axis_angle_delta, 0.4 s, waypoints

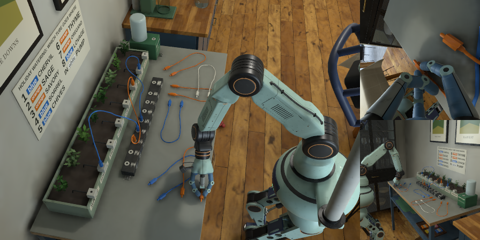R 359 141 839, -11 65 -75, 11 -74 -66, 17, tips 0 27 105, 11 2 144, -11 1 144. Base. Camera 342 780 2072, 11 -63 -77, -98 -17 1

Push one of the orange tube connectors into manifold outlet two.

position: 0.1 -0.1 2.8; rotation: -0.02 -1.00 0.00 2.5; gripper: 0.2; thumb: 0.0 0.0 -0.2; index: -1.3 -0.1 -0.6; middle: 1.4 0.0 -0.7
